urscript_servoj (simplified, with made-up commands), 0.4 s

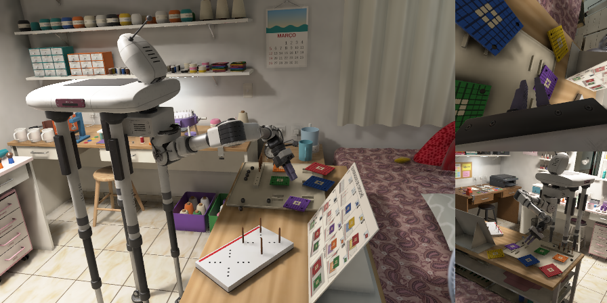R joints 22 112 -102 110 72 -93 46, 759 162 86, 52 -37 -77, 48 -62 63, 16. Torso joints 555. Base. Camera 923 -1232 723, -30 89 -34, 95 30 -5
servoj([0.3818, 1.9462, -1.7865, 1.9184, 1.2649, -1.6201, 0.8061])
rq_move(219)
set_torso([0.555])
set_base([0.000, 0.000, 0.0000])

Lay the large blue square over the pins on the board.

servoj([0.1432, 1.9267, -1.9013, 1.8023, 1.1232, -1.5935, 0.6345])
set_base([0.000, 0.000, 0.0001])
